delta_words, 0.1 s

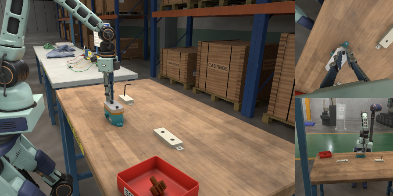R -175 330 1024, 0 100 0, 24 0 97, 18. Base. Camera 431, 0 31 95, 100 0 0

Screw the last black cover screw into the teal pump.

R right 0 tipaway 0 B500500500
